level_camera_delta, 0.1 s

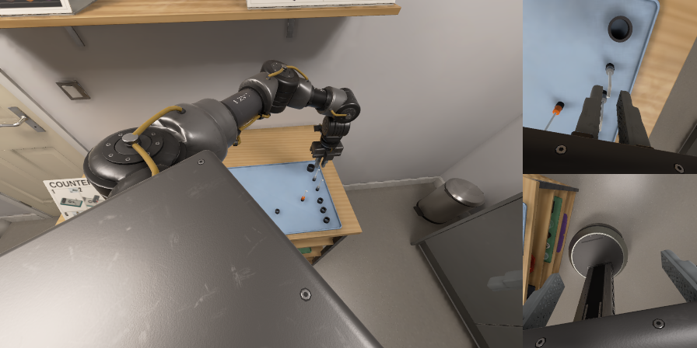R 409 339 -12, 0 100 0, 62 0 -78, 110. L 251 629 510, 0 100 0, 99 0 10, 18. Base. Head 52 54. Camera 752, 0 81 59, 100 0 0

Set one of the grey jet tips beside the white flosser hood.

R500500500 L500531499500501500500 B500500500 E499500
